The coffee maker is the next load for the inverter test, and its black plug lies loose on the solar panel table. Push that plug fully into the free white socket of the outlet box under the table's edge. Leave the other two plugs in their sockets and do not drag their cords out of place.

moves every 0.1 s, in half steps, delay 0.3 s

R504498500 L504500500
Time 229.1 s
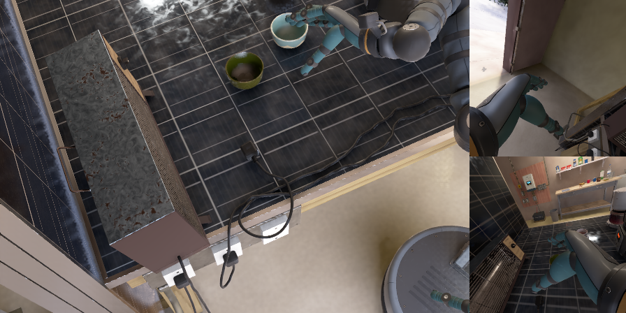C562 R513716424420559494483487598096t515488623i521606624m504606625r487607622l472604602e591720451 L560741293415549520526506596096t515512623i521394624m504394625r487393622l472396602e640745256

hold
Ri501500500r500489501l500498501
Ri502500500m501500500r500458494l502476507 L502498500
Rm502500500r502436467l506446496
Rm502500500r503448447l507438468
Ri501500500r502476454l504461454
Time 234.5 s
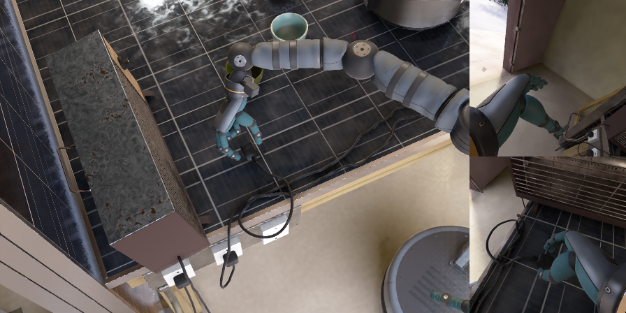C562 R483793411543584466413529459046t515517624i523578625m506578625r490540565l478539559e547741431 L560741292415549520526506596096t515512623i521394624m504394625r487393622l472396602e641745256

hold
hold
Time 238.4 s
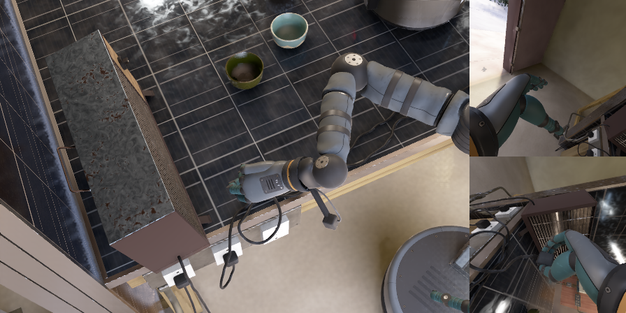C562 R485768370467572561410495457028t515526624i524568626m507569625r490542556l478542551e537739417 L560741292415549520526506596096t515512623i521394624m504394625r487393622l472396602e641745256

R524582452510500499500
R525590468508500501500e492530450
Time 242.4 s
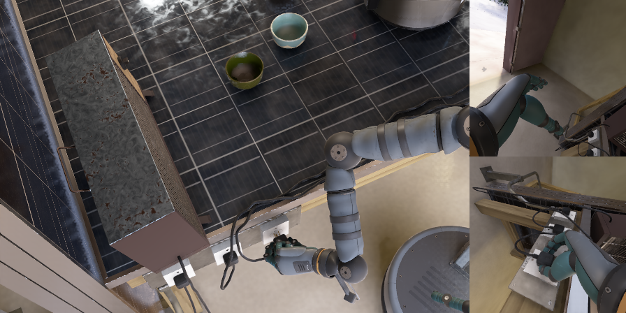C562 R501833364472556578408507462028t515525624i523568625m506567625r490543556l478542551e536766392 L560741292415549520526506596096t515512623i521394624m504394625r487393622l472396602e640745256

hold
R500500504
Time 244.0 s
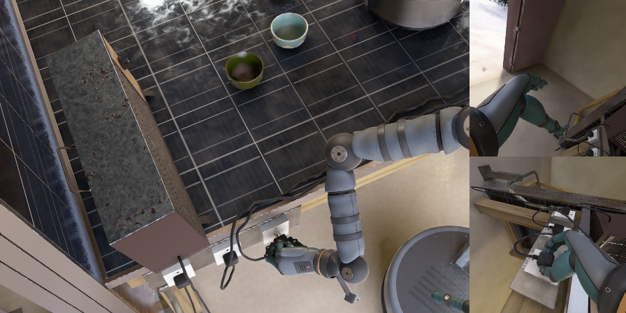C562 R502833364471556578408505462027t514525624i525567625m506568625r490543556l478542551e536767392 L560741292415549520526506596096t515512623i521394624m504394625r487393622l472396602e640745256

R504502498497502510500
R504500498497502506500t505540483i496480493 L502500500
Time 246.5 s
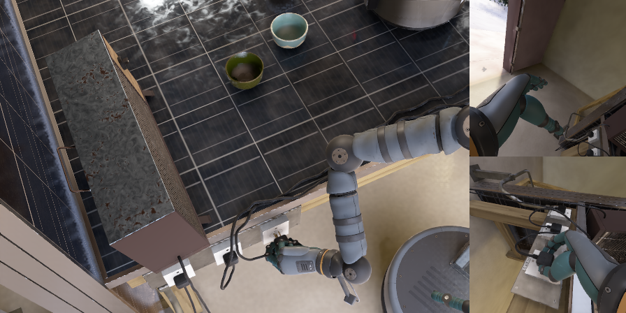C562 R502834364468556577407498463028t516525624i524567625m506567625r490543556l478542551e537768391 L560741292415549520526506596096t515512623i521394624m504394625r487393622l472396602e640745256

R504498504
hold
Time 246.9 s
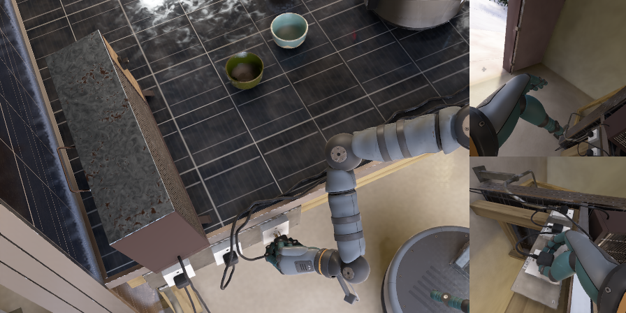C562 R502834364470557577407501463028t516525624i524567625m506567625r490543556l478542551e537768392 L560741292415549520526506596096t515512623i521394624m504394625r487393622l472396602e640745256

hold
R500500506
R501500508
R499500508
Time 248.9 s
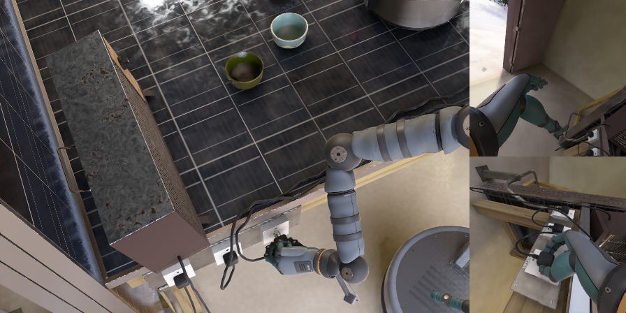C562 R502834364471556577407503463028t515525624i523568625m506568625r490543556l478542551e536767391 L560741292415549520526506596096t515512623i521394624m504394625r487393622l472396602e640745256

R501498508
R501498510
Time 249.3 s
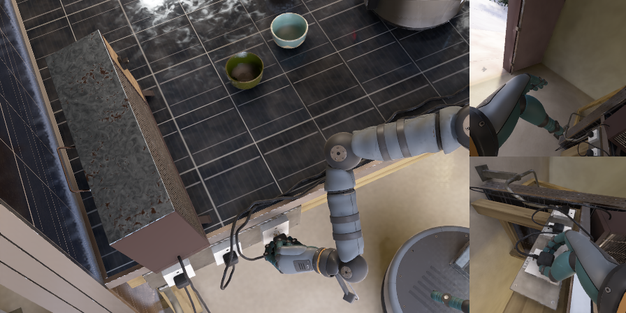C562 R501834365471556577407503463028t515525624i523568625m506568625r490543556l478542551e536767392 L560741292415549520526506596096t515512623i521394624m504394625r487393622l472396602e640745256

R499500512
R497500516
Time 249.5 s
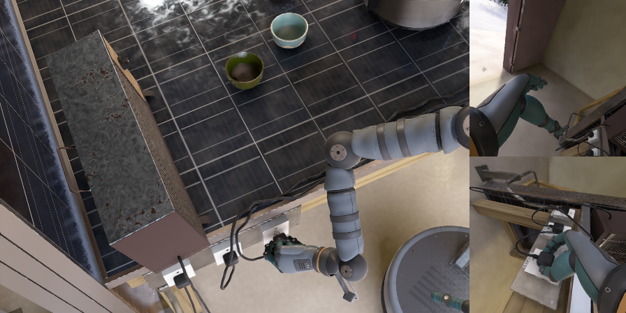C562 R501834365471557577407503463028t515525624i523568625m506568625r490543556l478542551e536766392 L560741292415549520526506596096t515512623i521394624m504394625r487393622l472396602e640745256

R495498518
R497498516
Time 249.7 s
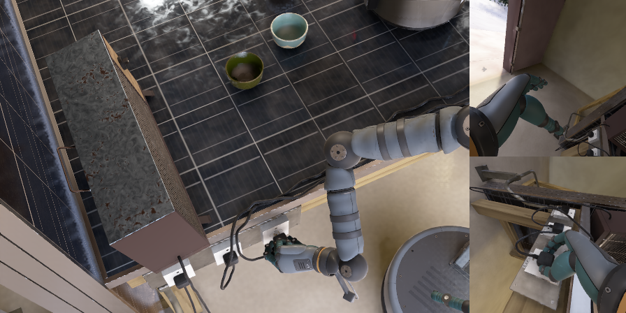C562 R501834365471557577407503463028t515525624i523568625m506568625r490543556l478542551e536766393 L560741292415549520526506596096t515512623i521394624m504394625r487393622l472396602e640745256

R495498518
R496500520
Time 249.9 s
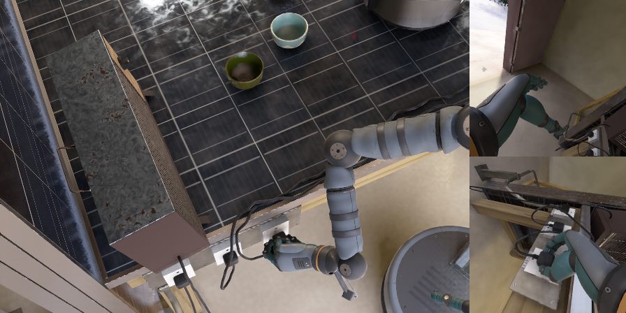C562 R501834366471557577407503463028t515525624i523568625m506568625r490543556l478542551e536766394 L560741292415549520526506596096t515512623i521394624m504394625r487393622l472396602e640745256

R494500523502502500500
R492500527
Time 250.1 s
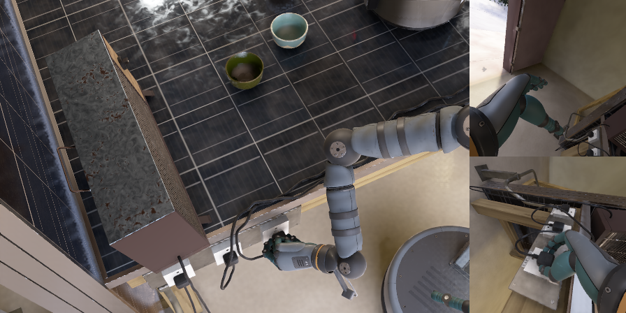C562 R501834366471557577407503463028t515525624i523568625m506568625r490543556l478542551e536766394 L560741292415549520526506596096t515512623i521394624m504394625r487393622l472396602e640745256

R492500529
R491500533
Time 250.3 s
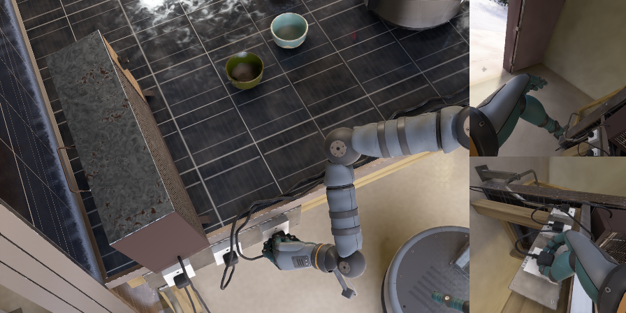C562 R500834367471557577407503462028t515525624i523568625m506568625r490543556l478542551e536766394 L560741292415549520526506596096t515512623i521394624m504394625r487393622l472396602e640745256

R491500533t504540482i498479493
hold
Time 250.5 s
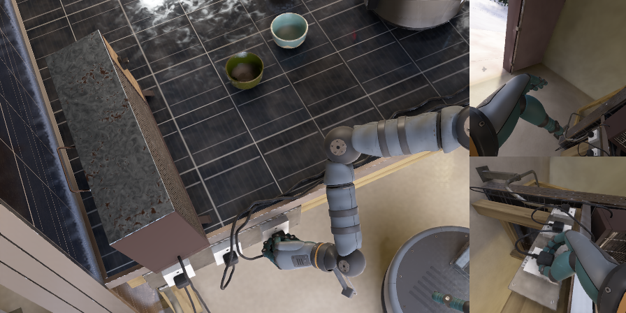C562 R500834367471558576408504462028t516525624i523568625m506568625r490543556l478542551e536765395 L560741292415549520526506596096t515512623i521394624m504394625r487393622l472396602e640745256

hold
hold
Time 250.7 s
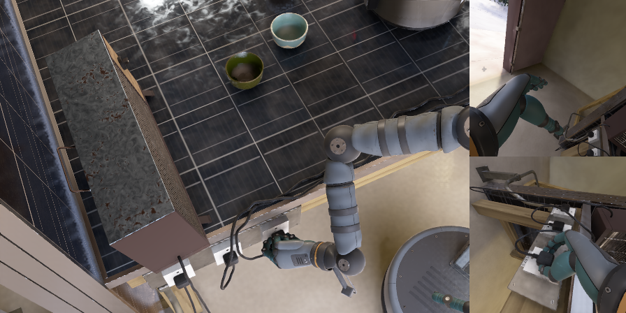C562 R500834368471558576408504462027t517525624i523568625m506568625r490543556l478542551e536765396 L560741292415549520526506596096t515512623i521394624m504394625r487393622l472396602e640745256

R497500514t502531488i498484495m499485494
R502498504t500511498i499494499m500495499
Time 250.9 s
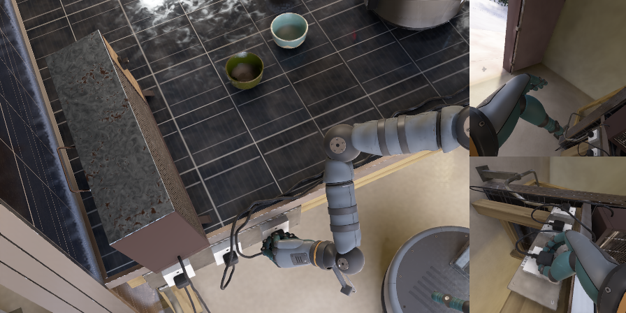C562 R500834368471558576408504462027t517525624i524568625m507568625r490543556l478542551e536765396 L560741292415549520526506596096t515512623i521394624m504394625r487393622l472396602e640745256

R502498502t500499500i500501500m500501500
R502498502t500498500i500501500
R504498500t500498500i500501500m500501500
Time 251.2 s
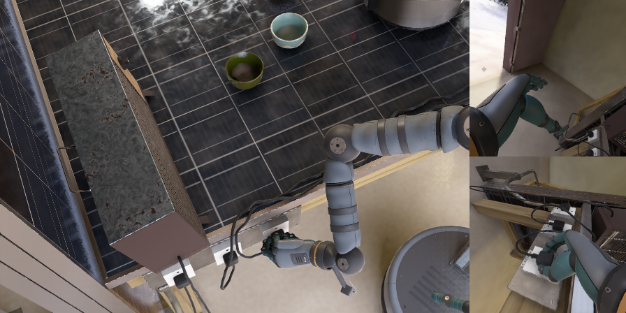C562 R500834368471557577408504462028t517525624i524568625m507568625r490543556l478542551e536765396 L560741292415549520526506596096t515512623i521394624m504394625r487393622l472396602e640745256

R505498494t500498500i500501500m500501500
R510498481t500494500i500505500m500504500r500499501l500499501
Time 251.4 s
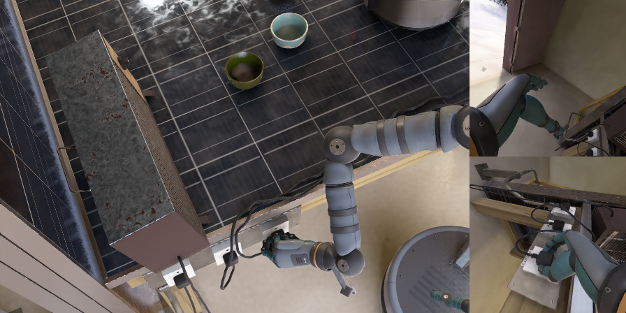C562 R500834368472557577407504463031t517524624i524570625m507570625r490543556l478542551e536766395 L560741293415549520526506596096t515512623i521394624m504394625r487393622l472396602e640745256

R515496469t499490500i499511500m499511500r500499502
R519490458t498487500i499515500m499516500r500498506l501498505
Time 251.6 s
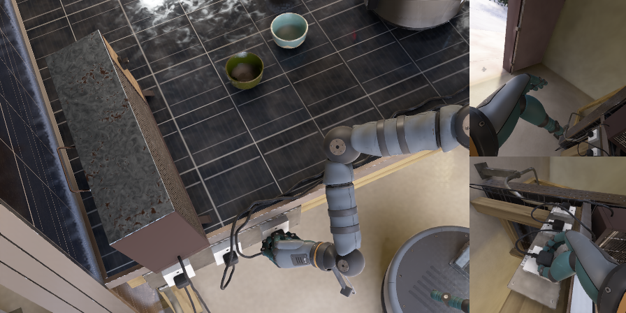C562 R500833368472556578407504463033t517523624i524571626m507571625r490543556l478542551e536766394 L560741293415549520526506596096t515512623i521394624m504394625r487393622l472396602e640745256

R520486452i500509500m500511500r500499504l501499504
R522484452m500504500r500498504l501498504e500502456
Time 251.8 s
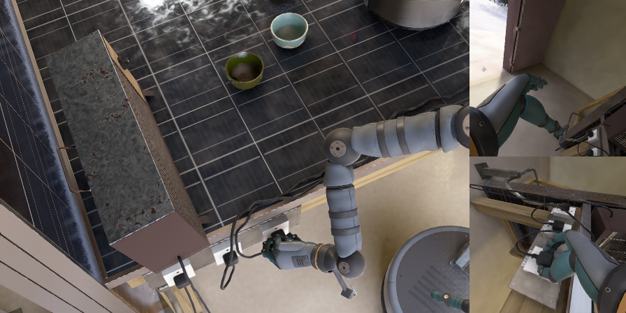C562 R502833365472556578407504463038t517520624i524574626m507573625r490542556l478541551e536767392 L560741293415549520526506596096t515512623i521394624m504394625r487393622l472396602e640745256

R523482456r500498503l500499505
R519484462i500499500r500499503
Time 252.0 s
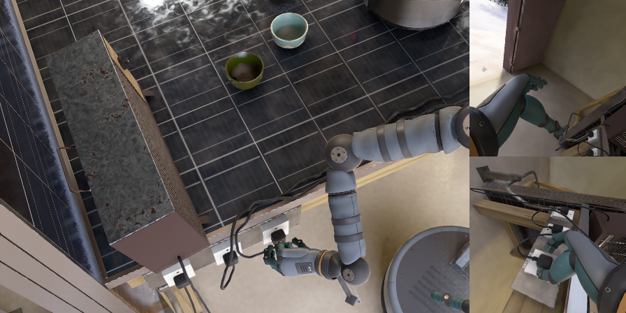C562 R504832360472556578407504463057t516512624i523584626m506584625r490541560l478540554e537768388 L560741292415549520526506596096t515512623i521394624m504394625r487393622l472396602e640745256

R516488471
R509492485r500500502
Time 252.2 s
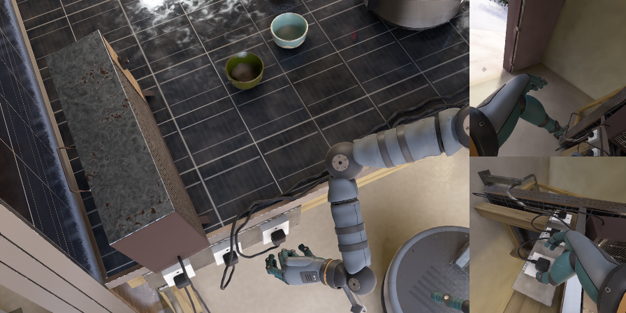C562 R506831354472556577407504463061t516509624i524585626m506585625r490540562l479539556e537768383 L560741292415549520526506596096t515512623i521394624m504394625r487393622l472396602e640745256

R504496496t500501500r500500502
Rr500501501
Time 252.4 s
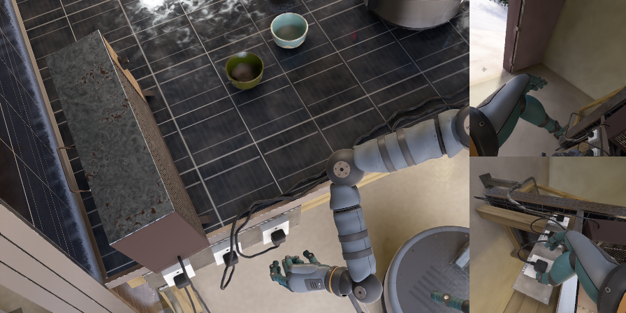C562 R508829351472556578407504463061t515508624i524585626m506585625r490539564l478539559e537768380 L560741292415549520526506596096t515512623i521394624m504394625r487393622l472396602e640745256

Rr500501501
hold
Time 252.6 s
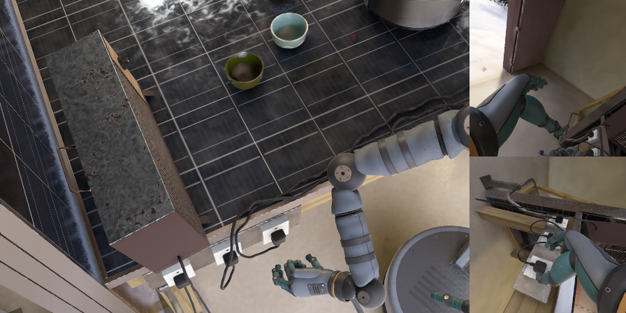C562 R508829349472556578407504463061t515508624i524584626m506585625r490539565l478539560e537768380 L560741292415549520526506596096t515512623i521394624m504394625r487393622l472396602e640745256

hold
hold
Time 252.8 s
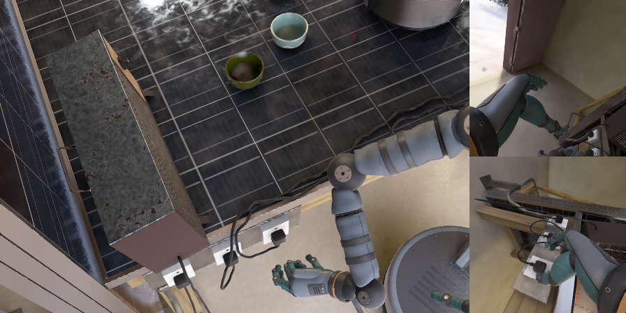C562 R508829349472556578407504463061t515509624i524584626m506585625r490540566l478539560e537768380 L560741292415549520526506596096t515512623i521394624m504394625r487393622l472396602e640745256

hold
hold
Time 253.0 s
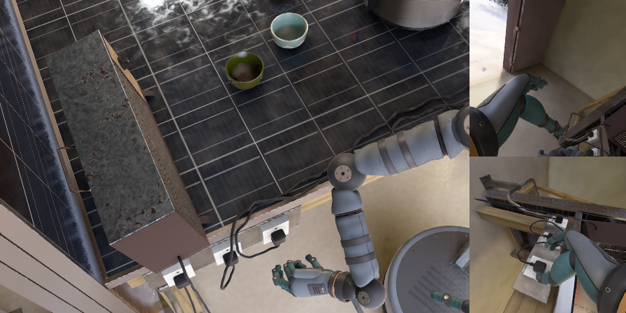C562 R508829349472556578407504463061t515509624i524584626m506585625r490540566l478539560e537768380 L560741292415549520526506596096t515512623i521394624m504394625r487393622l472396602e640745256

hold
hold
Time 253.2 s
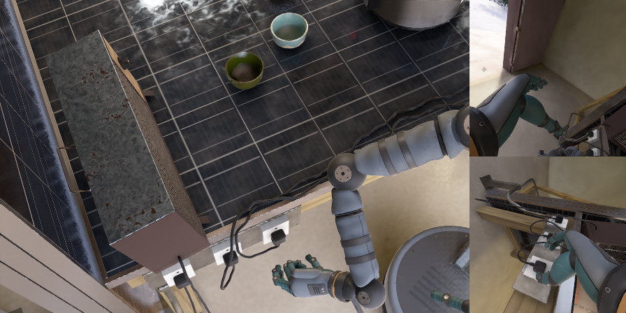C562 R508829349472556578407504463061t515509624i524584626m506585625r490540566l478539560e537768380 L560741292415549520526506596096t515512623i521394624m504394625r487393622l472396602e640745256

hold
hold
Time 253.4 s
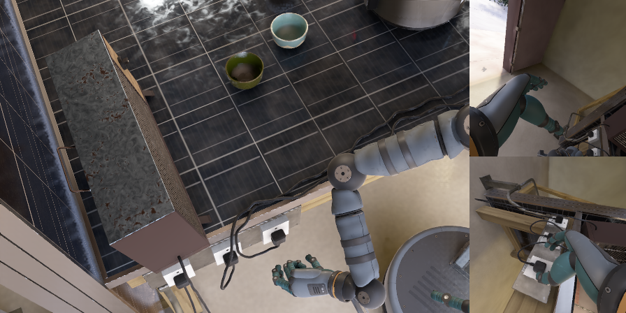C562 R508829349472556578407504463061t515509624i524584626m506585625r490540566l478539560e537768380 L560741292415549520526506596096t515512623i521394624m504394625r487393622l472396602e640745256

hold
hold
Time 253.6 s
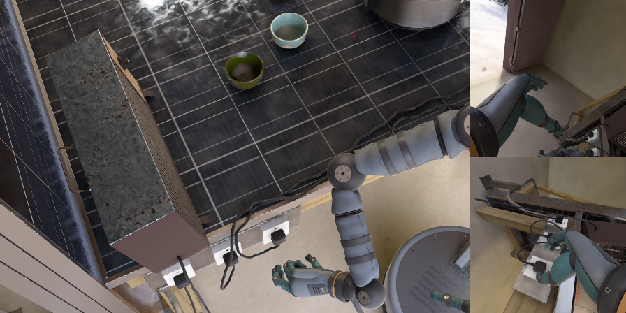C562 R508829349472556578407504463061t515509624i524584626m506585625r490540566l478539560e537768380 L560741292415549520526506596096t515512623i521394624m504394625r487393622l472396602e640745256

done
